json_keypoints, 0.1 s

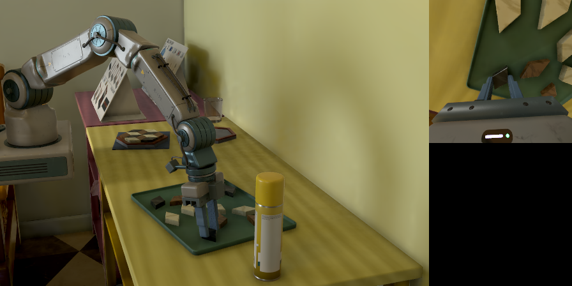R 465 -535 28, 10 -11 -99, 73 69 0, 32. Base. Camera 182 -1650 592, 24 92 -30, 97 -26 0
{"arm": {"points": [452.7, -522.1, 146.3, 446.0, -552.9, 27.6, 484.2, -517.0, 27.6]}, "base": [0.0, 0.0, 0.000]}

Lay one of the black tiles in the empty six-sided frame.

{"arm": {"points": [454.8, -514.2, 163.5, 459.9, -534.1, 44.8, 474.7, -520.1, 44.9]}}
